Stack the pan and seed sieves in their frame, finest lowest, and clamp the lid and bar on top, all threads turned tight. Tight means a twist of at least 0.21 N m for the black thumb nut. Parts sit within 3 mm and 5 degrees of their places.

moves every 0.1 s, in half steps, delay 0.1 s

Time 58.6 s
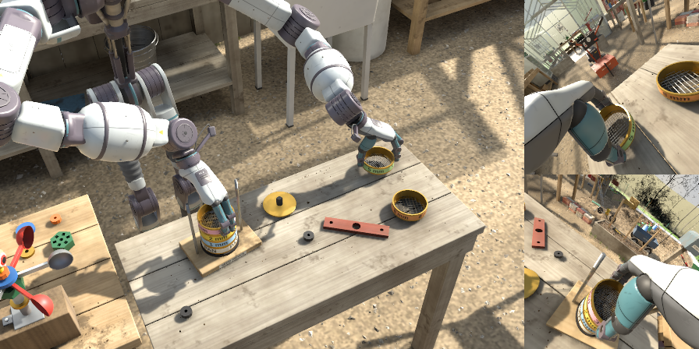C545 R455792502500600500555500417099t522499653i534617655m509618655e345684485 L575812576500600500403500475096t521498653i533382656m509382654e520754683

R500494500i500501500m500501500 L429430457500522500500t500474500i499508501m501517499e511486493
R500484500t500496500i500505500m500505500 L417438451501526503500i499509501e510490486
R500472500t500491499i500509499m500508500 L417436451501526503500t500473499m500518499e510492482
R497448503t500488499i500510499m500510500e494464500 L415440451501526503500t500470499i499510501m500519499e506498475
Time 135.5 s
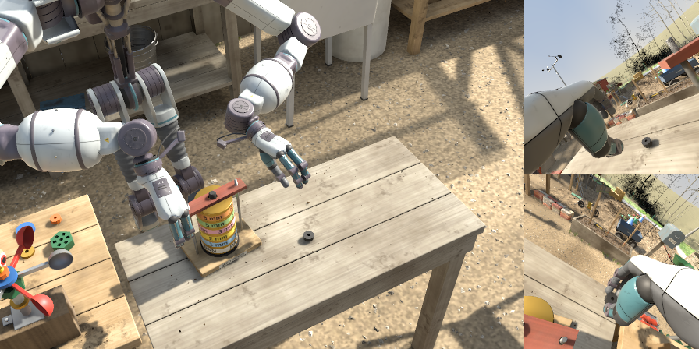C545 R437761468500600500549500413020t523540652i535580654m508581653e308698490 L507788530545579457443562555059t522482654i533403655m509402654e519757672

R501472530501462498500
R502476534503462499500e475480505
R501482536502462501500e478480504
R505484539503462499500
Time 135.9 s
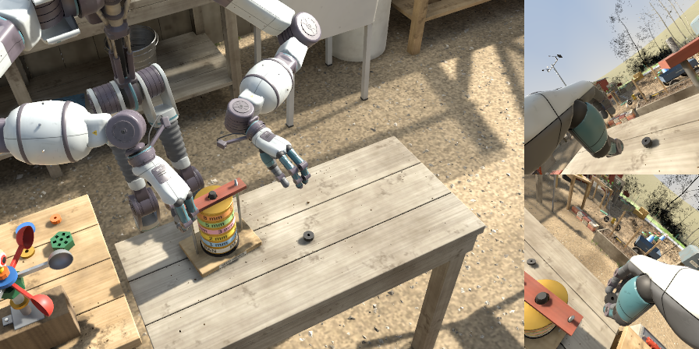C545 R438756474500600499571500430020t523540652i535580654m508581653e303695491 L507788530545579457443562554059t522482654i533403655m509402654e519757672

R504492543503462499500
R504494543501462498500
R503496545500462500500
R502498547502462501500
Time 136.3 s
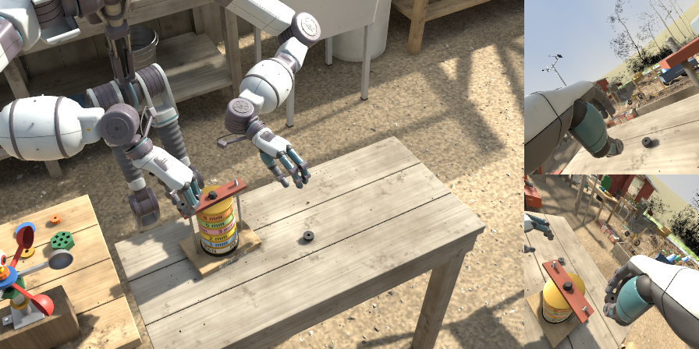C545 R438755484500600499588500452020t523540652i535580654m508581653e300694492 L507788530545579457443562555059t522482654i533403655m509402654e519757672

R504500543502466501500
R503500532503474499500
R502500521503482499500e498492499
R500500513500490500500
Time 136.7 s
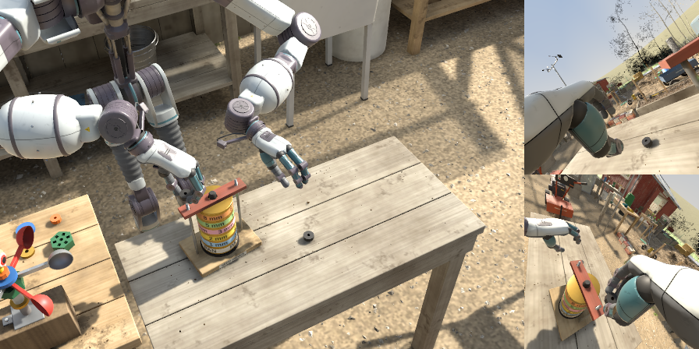C545 R439755490500600500595500469020t523540652i535580654m508581653e299694492 L507788530545579458443562555059t522482654i533403655m509402654e519757672

R500500506500496500500
hold
hold
Rt500530488i496483495m500484493
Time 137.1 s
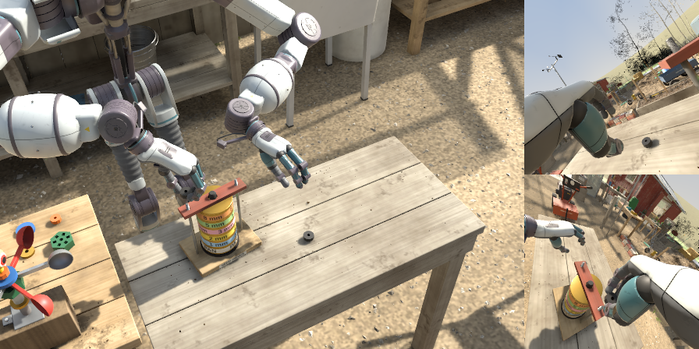C545 R439755492500600500596500472020t523540652i535580654m508581653e299693492 L507788530545579457443562555059t522482654i533403655m509402654e519757672

R500502500500488500500e500490500
R501500498500462500500
R499498497500442500500
R499500497502434501500e512496495
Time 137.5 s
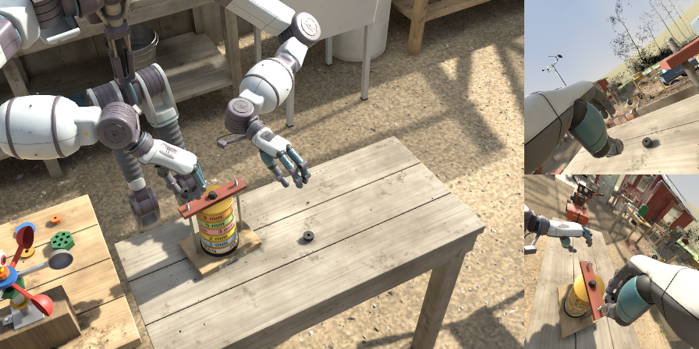C545 R439755492500600499600500495020t523540652i533581654m508581653e299691492 L507788530545579457443562555059t522482654i533403655m509402654e519757672

R499502496502432501500
R501500496501430498500e531528493
R501502498502428501500e542544492
R501500498502420501500
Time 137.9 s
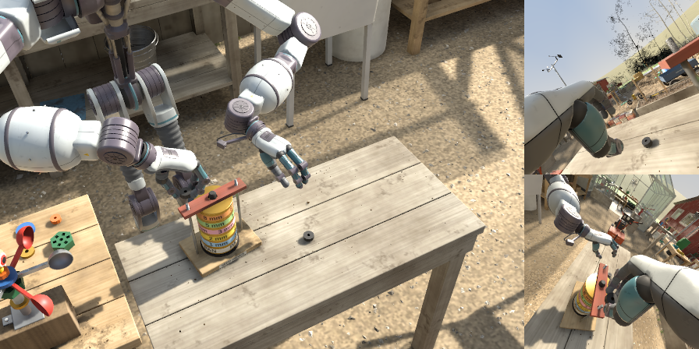C545 R439755491500600500590500543020t523540652i533581654m508581653e305696490 L507788530545579458443561555059t522482654i533403655m509402654e519757672

R503500499500410500500
R503500499500402500500
R503502499501396503500e610506484
R503500499499392504500
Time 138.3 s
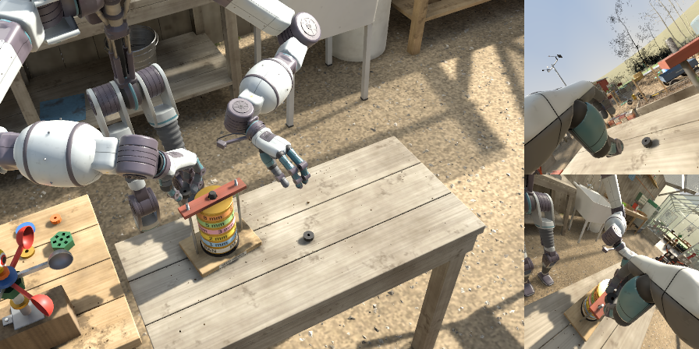C545 R439755491502600500543499590020t523540652i533581654m508581653e322700488 L507788530545579458443562555059t522482654i533403655m509402654e519757672

R504498499499390504500e620492491
R504500501499390504500
R504500501499390504500e605462499
R501500503499390504500e597412498
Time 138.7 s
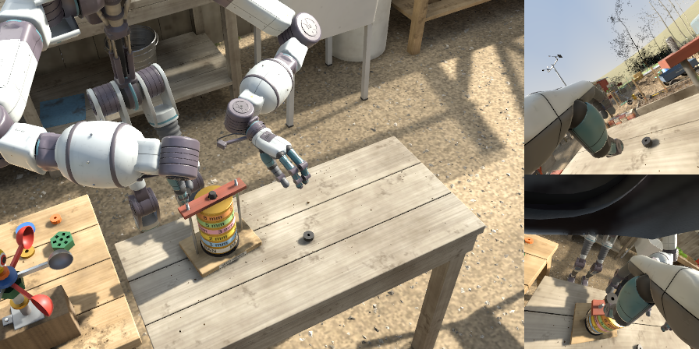C545 R439755491502600501467500594020t523540652i533581654m508581653e344698486 L507788530545579458443562555059t522482654i533403655m509402654e519757672

R501496503497394503500t499529488i498482494e587374502
R499498502497426503500e561402506
R498498499499466504500
hold
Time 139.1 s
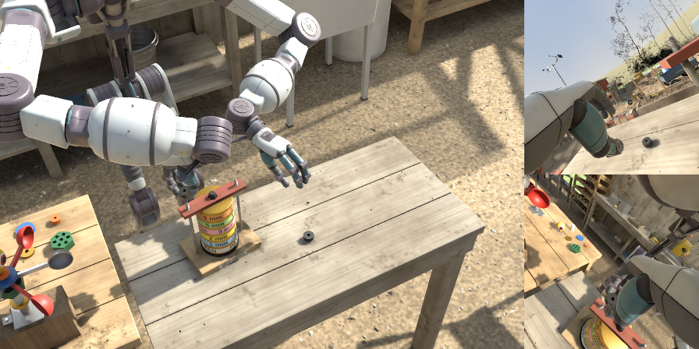C545 R440755492501600500425500566020t521539652i534580654m508581653e355681487 L507788530545579457443562554059t522482654i533403655m509402654e519757672

hold
hold
hold
hold
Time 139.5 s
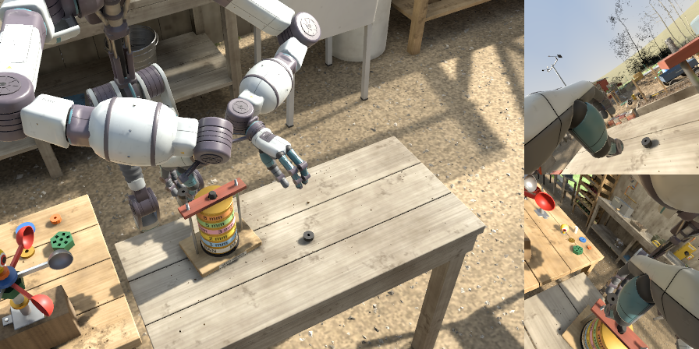C545 R439755491500600500424499565020t521539652i534579654m508581653e357680487 L507788530545579458443562555059t522482654i533403655m509402654e519757672

R501498503t502530488
hold
hold
hold
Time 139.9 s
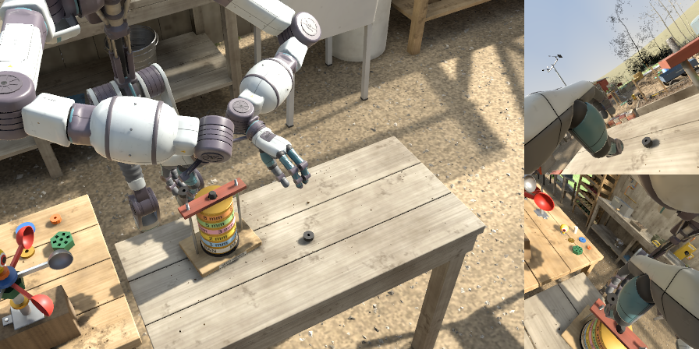C545 R439755491500600500424499565020t521539652i534579654m508581653e357680487 L507788530545579458443562555059t522482654i533403655m509402654e519757672

R502500501
R502504501
R502512501e504492501
R501524498e508486500
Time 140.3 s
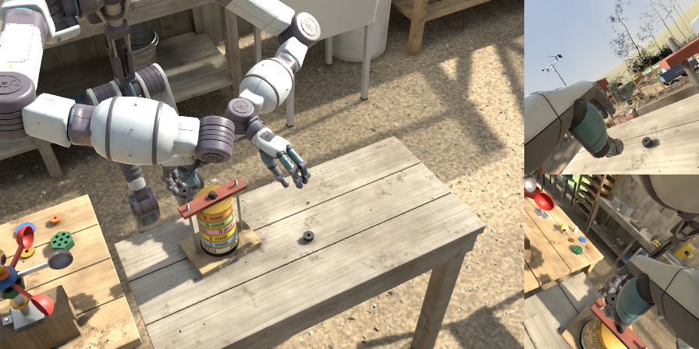C545 R440756491500600500424499565020t521539652i534579654m508581653e357680487 L507788530545579458443562555059t522482654i533403655m509402654e519757672

R501532498e510488501
R501536498e508502500
R501526498
R500518500
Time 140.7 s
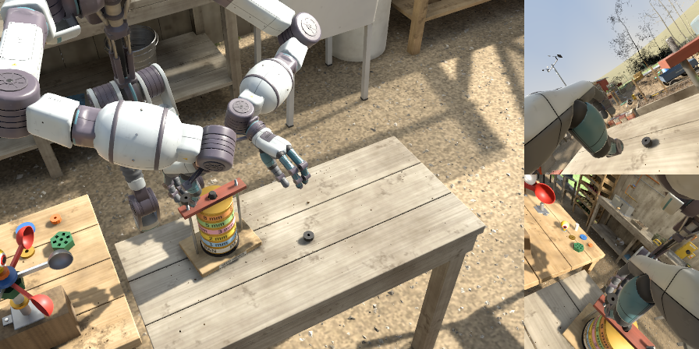C545 R440762491500600500424499565020t521539652i534579654m508581653e359679487 L507788530545579457443562555059t522482654i533403655m509402654e519757672

R500514500
R500510500
hold
Rt503530488m501483493
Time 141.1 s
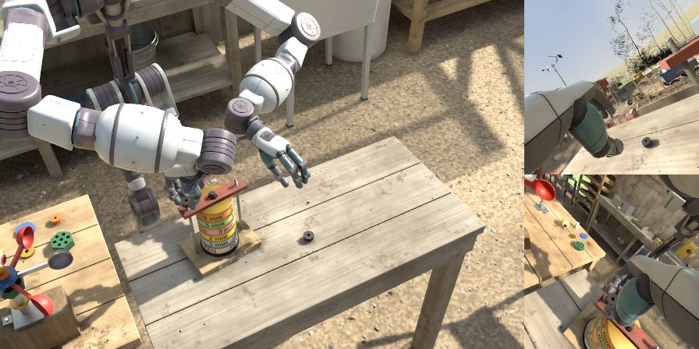C545 R440764491499600500424499565020t521539652i534579654m508581653e359681487 L507788530545579458443562555059t522482654i533403655m509402654e519757672

hold
hold
R500502500
R502506501
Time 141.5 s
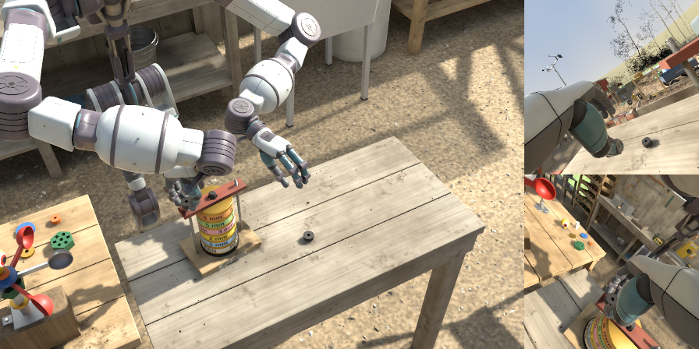C545 R440764491500600500424500565021t522539652i534579654m510581654e359681487 L507788530545579457443562554059t522482654i533403655m509402654e519757672

R502512501
R501514498
R501512498
R500508500
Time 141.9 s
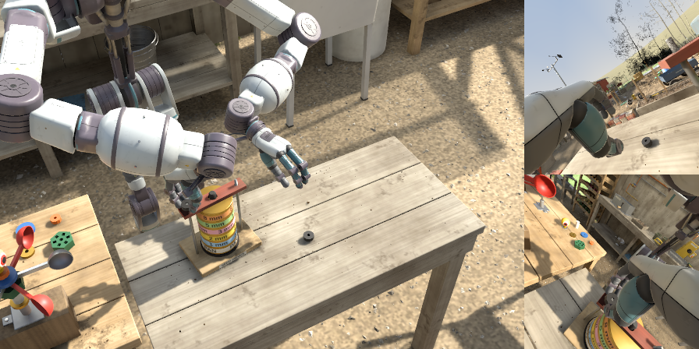C545 R440767491499600500424499565021t522539652i534579654m510581654e360682487 L507788530545579458443562555059t522482654i533403655m509402654e519757672

hold
hold
R501504498498516499500t503531488i496483494m499484493
R501502498498536499500e478502497
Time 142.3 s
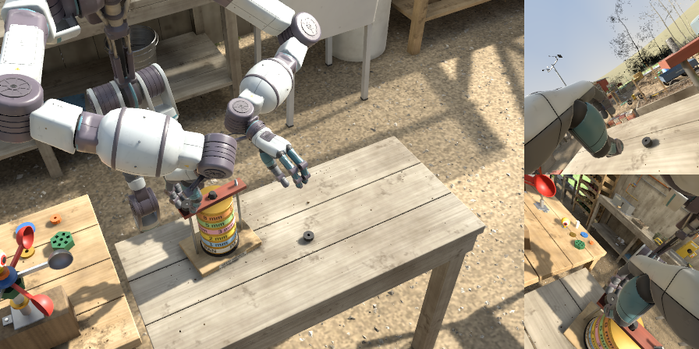C545 R440767491499600500426500568021t522539652i534579654m510581654e359682487 L507788530545579458443562555059t522482654i533403655m509402654e519757672

R499502497501566498500
R496502499501592498500e430508491
R496502499501606498500
R496502501501608498500e397504493
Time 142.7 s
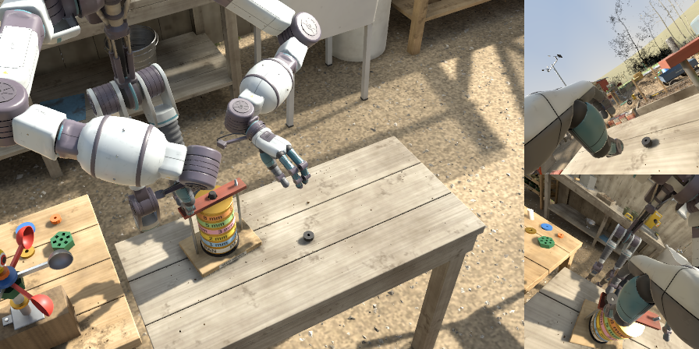C545 R439767491499600499475501597021t522539652i534580654m510581653e347684486 L507788530544579457443562555059t522482654i533403655m509402654e519757672

R496502501501608498500
R495502503501608498500e384494502
R495502503501610498500
R496502505501608498500e391476513
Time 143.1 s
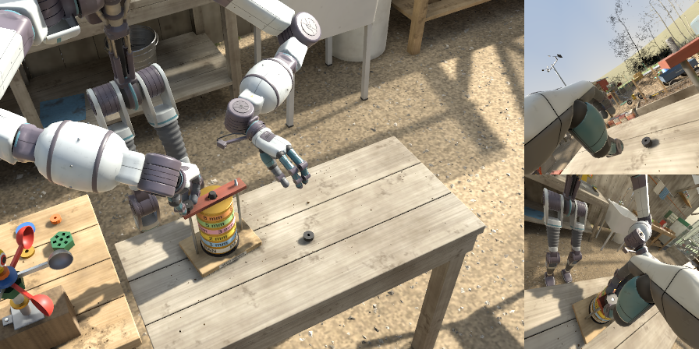C545 R439767491499600499550501587021t522539652i533579654m509581653e325683486 L507788530544579458443561555059t522482654i533403655m509402654e519757672

R496502505501596496500
R496502505501584496500e431460514
R498502506501576498500
R498502506501562498500
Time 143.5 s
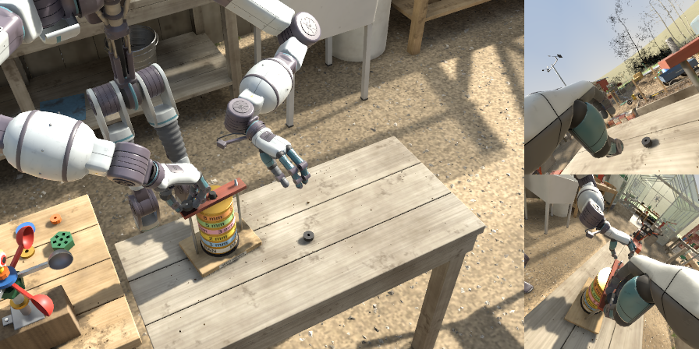C545 R438767492499600500591501541021t522538652i533579654m509581653e311674488 L507788530545579458443562555059t522482654i533403655m509402654e519757672

R498502506501550498500
R498502506500546500500t504532488i497484495
R498502506500546500500
R498502506500544500500e494474505
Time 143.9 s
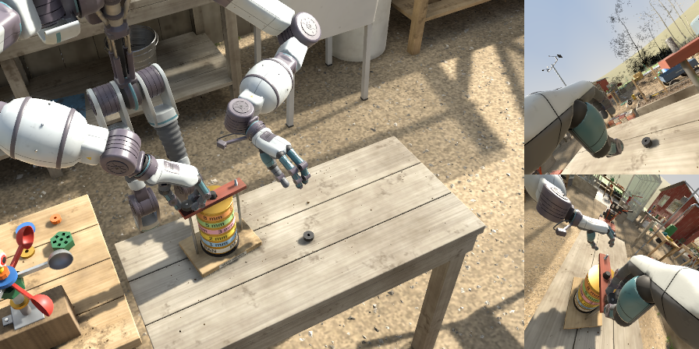C545 R438767492500600500600500507021t521538652i533579654m509581653e310665490 L507788530545579457443562555059t522482654i533403655m509402654e519757672

R500502508500544500500e485516502
R500502506500546500500e477550499
R500502506500548500500e475568499
R500502506500550500500
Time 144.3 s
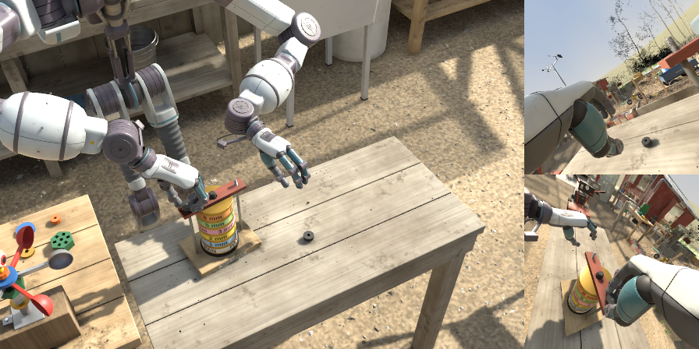C545 R438767492500600501597500475021t521538652i533579654m509581653e306672490 L507788530545579458443561555059t522482654i533403655m509402654e519757672

R500502506497560501500
R502502507497572501500
R503502505497582501500
R505502506500594500500t506532487m499483493e572528484
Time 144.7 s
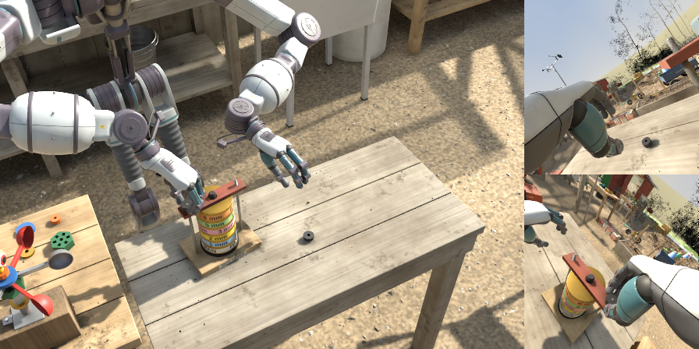C545 R439767493500600500574500433021t521538652i533579654m509581653e309681489 L507788530545579458443562555059t522482654i533403655m509402654e519757672

R505502506499604502500
R505502504499608502500e615522485
R507504504499608504500e627510489
R508502502499608504500e628510493
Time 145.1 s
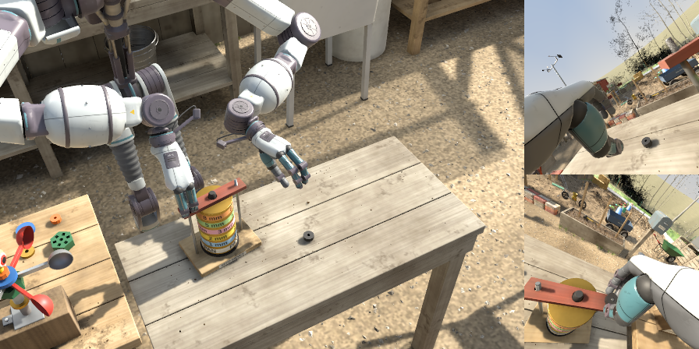C545 R439767493501600501508501400021t522539652i533579654m509581653e329684486 L507788530545579458443562554059t522482654i533403655m509402654e519757672

R506504500499608504500e623508500
R506504500499608504500e622472506
R506502500498598506500t502521493i498489497m500489496e614436512
R504500499501576504500t500505499i500497499m500497499e586436512
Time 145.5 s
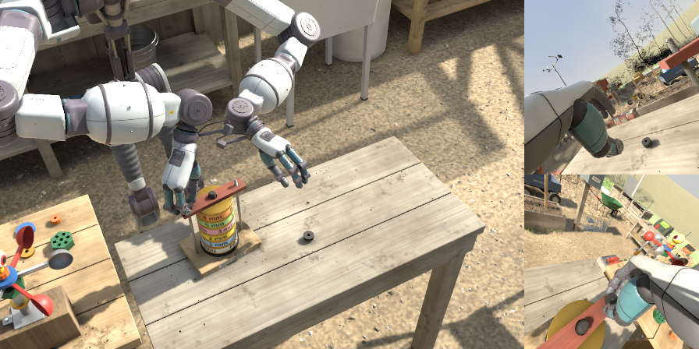C545 R440767492501600500439500421021t523539652i533580654m509581653e352679486 L507788530545579458443562554059t522482654i533403655m509402654e519757672

R504498499501548503500t500499500i500501500m500501500e554458508
R503496499501524503500
R502492501t501499500i499500500
R502484501t500499500i499500500m500499500e505478504
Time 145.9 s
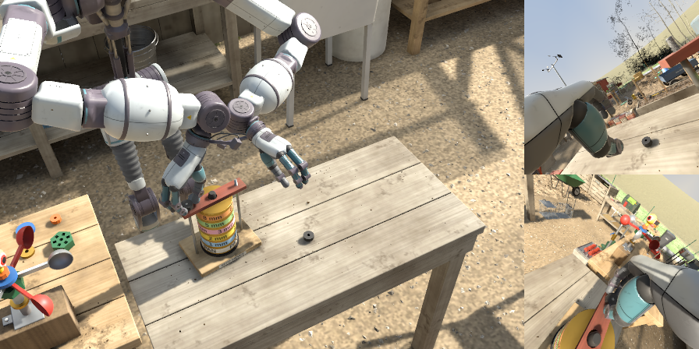C545 R440766492500600500423500437025t522537652i533582655m509584654e359674487 L507788530545579458443562555059t522482654i533403655m509402654e519757672

R501480503t500496500i499503500m500502499e505466506
R501484503t500491501i500508500m500507500
R499496502t499489501i501509500m500510500
Rt499491501m500507501
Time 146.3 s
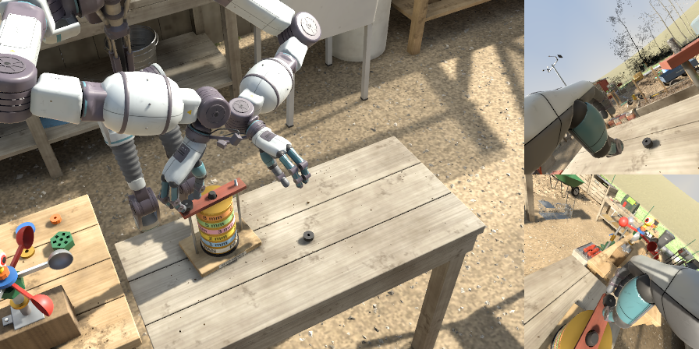C545 R441763493500600500423500437039t522530653i533589655m509590654e360670488 L507788530545579458443562554059t522482654i533403655m509402654e519757672

Rm500502501
Rm500499501
hold
R497502501m500499500
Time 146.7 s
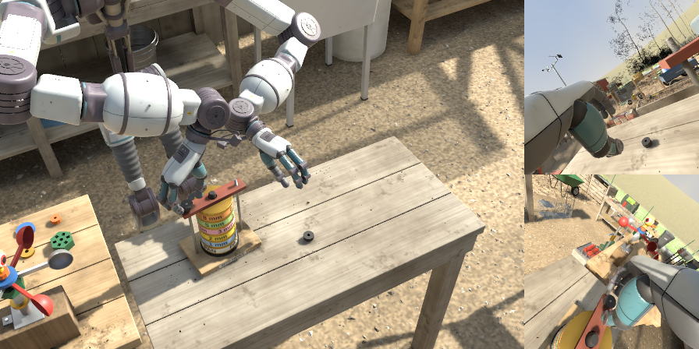C545 R440763492500600500423500437047t521525653i534591655m509592655e359670488 L507788530545579458443562555059t522482654i533403655m509402654e519757672

R498502499
hold
hold
hold
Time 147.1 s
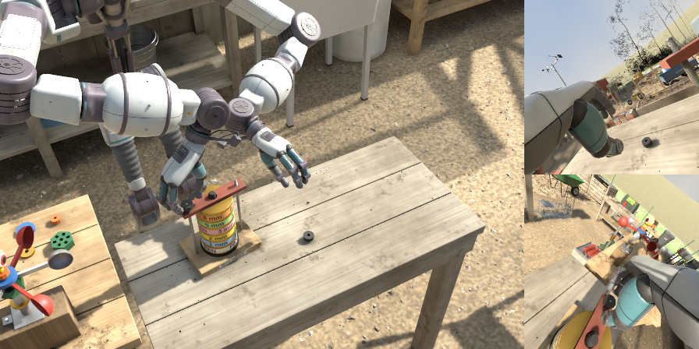C545 R440764492500600500423500437047t521525653i534591655m509592655e359670488 L507788530545579458443562555059t522482654i533403655m509402654e519757672

R499500502500454500500
R499500504501410498500e447466496
R494498505501388498500
R492496504501386498500e403464495
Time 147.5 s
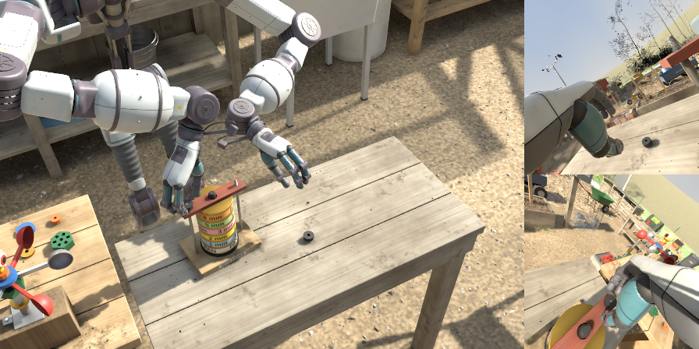C545 R440764492499600500462500407047t521525653i534592655m509592655e350665487 L507788530544579457443562554059t522482654i533403655m509402654e519757672

R492500504501384498500e388472497
R495500503501384496500e375478503
R495498503501384496500
R494496500501386496500e378488515
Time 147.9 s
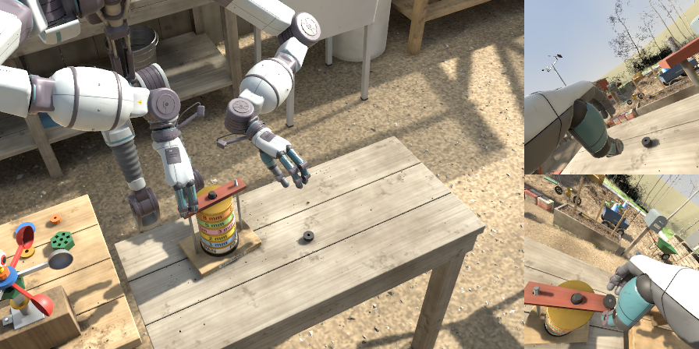C545 R439764493498600500542500409047t521525653i534592655m509592655e328660488 L507788530545579457443562554059t522482654i533403655m509402654e519756672

R493500502501396496500
R496498499503406497500e433474515
R499498497503422497500
R501498496503444497500e486464510
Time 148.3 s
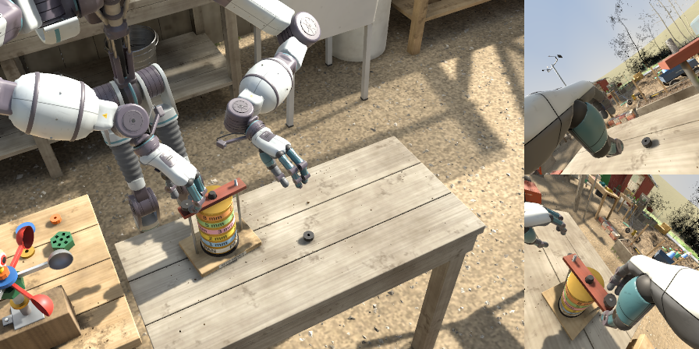C545 R438764493498600499589501455047t521525653i534592655m509592655e314655491 L507788530544579458443561555059t522482654i533403655m509402654e519757672

R501496498501464496500
R500498500501472498500e512464508
R498500499503474499500
R499498497503474499500
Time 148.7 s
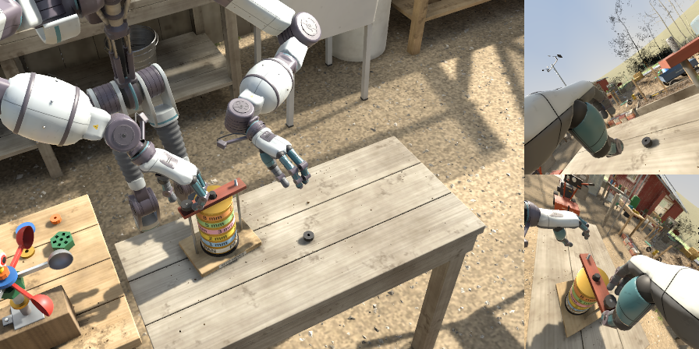C545 R438764493500600500597500478047t521525653i534592655m509592655e316648492 L507788530545579457443562554059t522482654i533403655m509402654e519757672

R499502497502474501500
R501500498500474500500
R503498497498474499500e514486502
R501500498500470500500
